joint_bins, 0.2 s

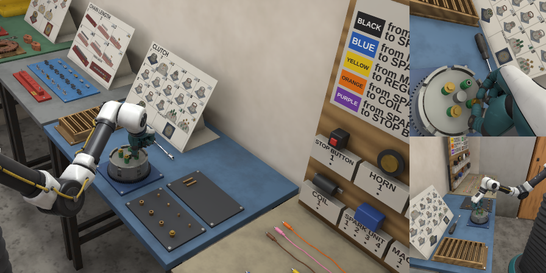R joints 26 21 88 25 -82 -10, 551 -348 949, -7 -2 -100, 98 17 -7, 2, tips 18 35 107, 18 60 109, 7 43 74, -10 41 66, -22 39 60. Torso joints 432. Base. Camera -544 -845 1852, 80 20 -57, 28 -96 7

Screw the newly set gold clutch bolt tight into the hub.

141 137 110 169 116 63 0 128 128 127 128 126 126 128 128 127 128 128 128 128 128 128 128 128 128 128
